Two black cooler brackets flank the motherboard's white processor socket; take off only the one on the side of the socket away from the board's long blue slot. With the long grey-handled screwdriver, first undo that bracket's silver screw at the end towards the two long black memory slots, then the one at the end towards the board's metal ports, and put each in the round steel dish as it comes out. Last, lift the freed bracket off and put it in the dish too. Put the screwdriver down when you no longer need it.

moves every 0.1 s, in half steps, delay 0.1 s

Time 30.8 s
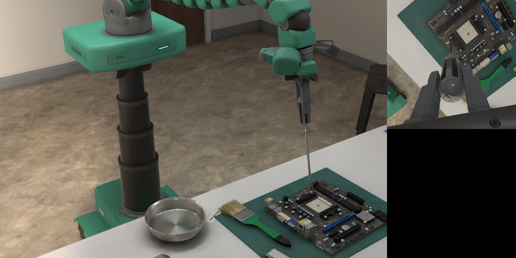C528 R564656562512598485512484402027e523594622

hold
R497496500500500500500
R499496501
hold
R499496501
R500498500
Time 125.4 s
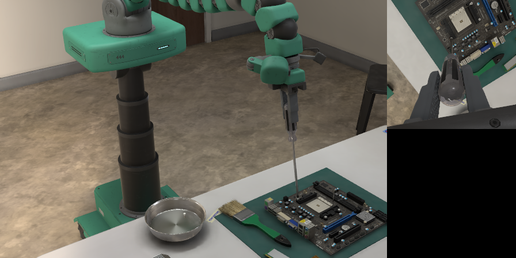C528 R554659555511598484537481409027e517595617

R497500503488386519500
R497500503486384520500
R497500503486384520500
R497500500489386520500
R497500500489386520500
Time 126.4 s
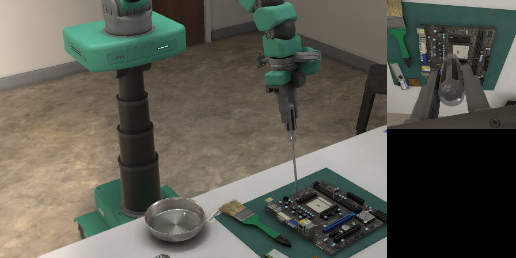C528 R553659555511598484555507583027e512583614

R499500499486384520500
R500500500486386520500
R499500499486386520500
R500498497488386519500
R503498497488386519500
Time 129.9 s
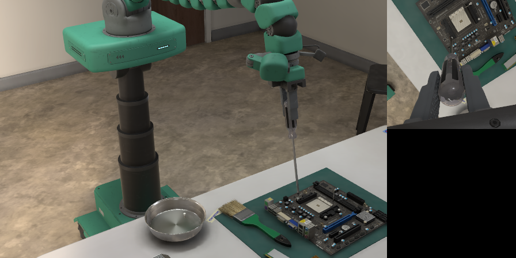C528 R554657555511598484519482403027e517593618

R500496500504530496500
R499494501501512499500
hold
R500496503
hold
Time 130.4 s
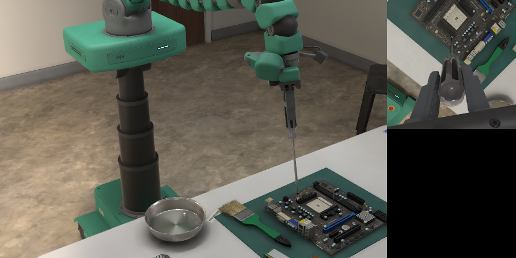C528 R554657555511598484500484401027e517594618

R500498500
R499500501
R500502500
R501502501
R500502500
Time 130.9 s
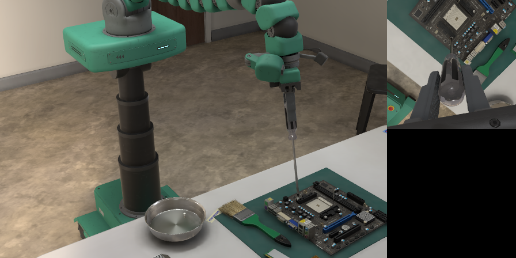C528 R554658555511598484500484401027e517595617

R499500501
R499498501
hold
hold
hold
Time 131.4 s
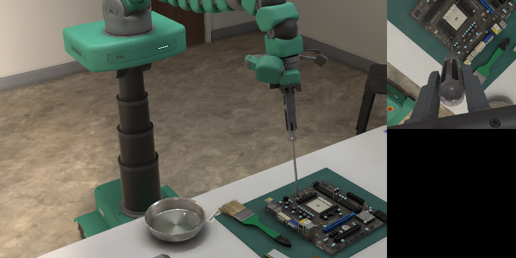C528 R554658555511598484500484401027e518595617

hold
hold
hold
R499498501
hold
hold
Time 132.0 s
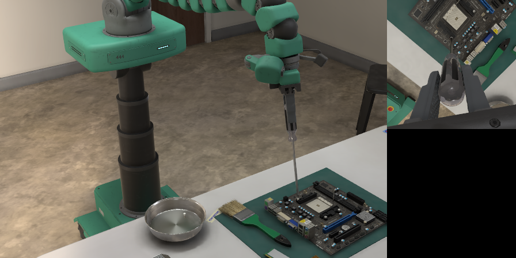C528 R554659555511598484500484401027e517595617

R500500500499486501500
R500502500496464504500
R499502501492430511500e500506503
R501502501489402517500
R500502500488388519500
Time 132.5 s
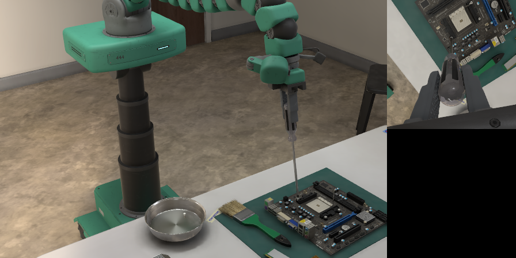C528 R554659555511598484537481409027e518595618

R497502500488384519500
R499502501488384519500
R499502501488384519500
R497502500488384519500
R497502500489384520500
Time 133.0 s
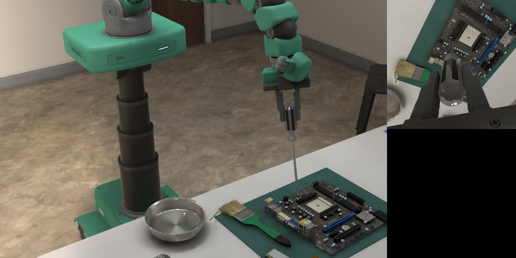C528 R554658555511598484599487491027e516589617

R497502500489386520500
R497502500489386520500
R499502499489386520500
R499502499489386520500
R499502499488384519500e488508486
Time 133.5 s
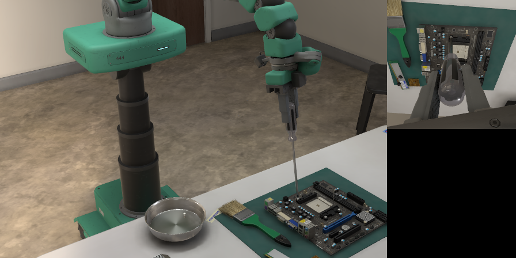C528 R554658555511598484555507583027e512584614

R499502499486384520500
R501502499486386520500
R500502497488386519500
R500502497486386520500
R501502499486386520500
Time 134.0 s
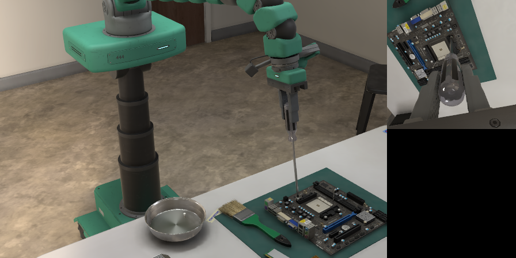C528 R554658554511598485452519586027e508587611

R501502499486386517500
R501502499486384517500
R500500500486384517500
R503500500486394517500
R501494501490434510500
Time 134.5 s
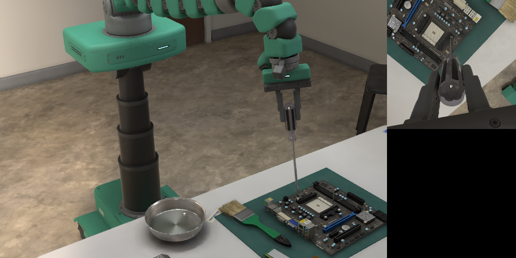C528 R554658554511598485401510496027e507595609

R501488501496482501500
R500486500504542493500e500498500
R497490500510588484500e496498499
R499494501512608481500e499488499
R497494503514612480500
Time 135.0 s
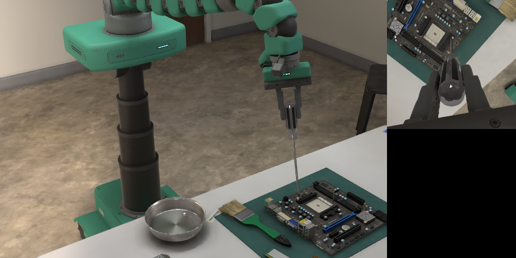C528 R554658554511598484403514520027e506594610

R500492503514614480500
R496498501514616480500
R500496503514616480500
R497494503512618481500
R500496503512618481500
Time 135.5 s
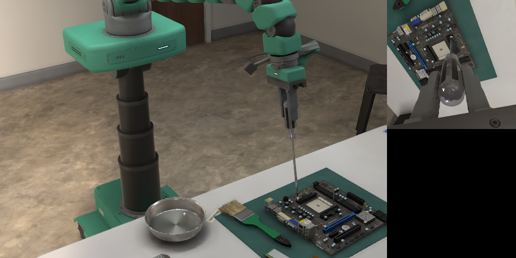C528 R553657554511598485475518595027e507586611

R499496504512616481500
R499494501512616481500
R501494501512618481500
R500496503512618481500
R500496503512618481500
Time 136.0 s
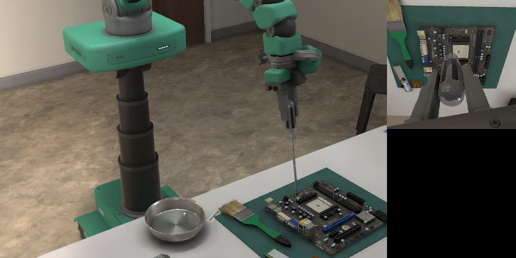C528 R553657555511598485575501566027e512583614

R499494501512618481500
R500496500512618481500
R500496503512618481500
R500498503512618481500
R501496501512616481500
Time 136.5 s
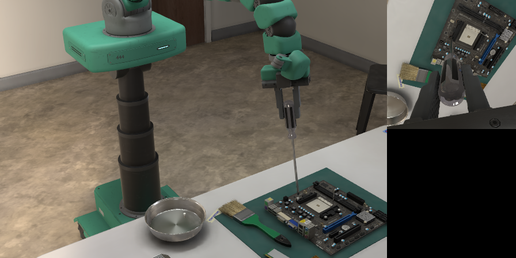C528 R554657555512598485591483462027e515587617

R500498503514612483500
R501496501512602484500
R499498501511592486500
R499498501508574489500
R499496501506554491500
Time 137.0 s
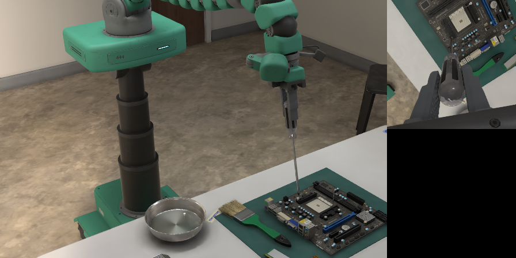C528 R554657555511598485519483403027e517594618

R500496500504530496500
R499496501501512499500
R499496501
hold
hold
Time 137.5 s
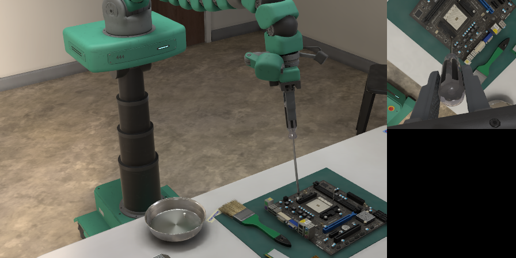C528 R554657555511598484500484401027e517594618

hold
R499496501
R499498501
R499500501
R499502501
R500502500
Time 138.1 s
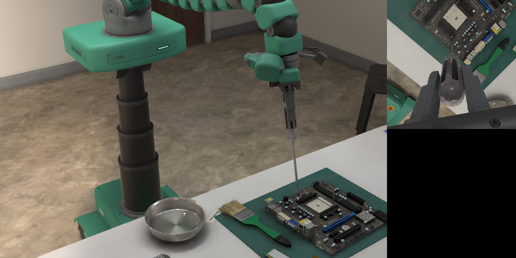C528 R554657555511598484500484401027e517594618

R500500500
hold
hold
R500500503499484501500
R500502503496464504500
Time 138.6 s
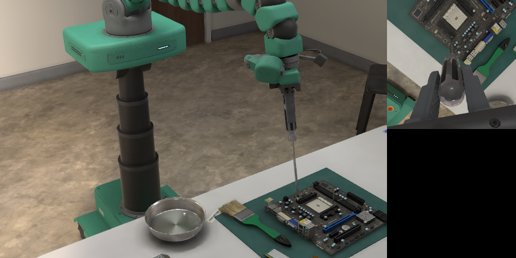C528 R554658555511598484500484401027e517595617

R500502503493432510500e500504500
R500502500490402516500
R499502499489386517500
R499502501488384519500
R501502501486384520500
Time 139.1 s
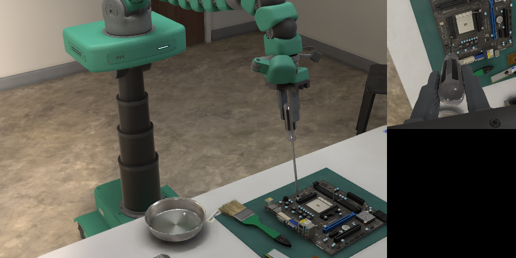C528 R554658555511598484564481425027e517594617

R499502501488384519500
R497502500490386519500
R499502499489386520500
R497502500489384520500
R497502500488384519500
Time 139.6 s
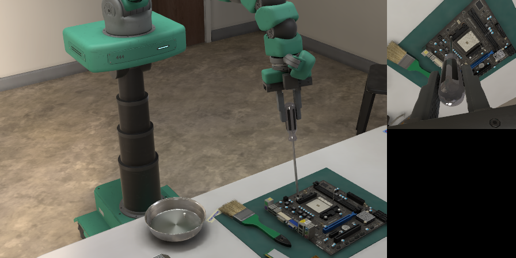C528 R554658555511598484597493523027e515586616

R500502500489386520500
R500502500489386520500
R497502500488386519500
R499502499486386520500
R500502500486386520500
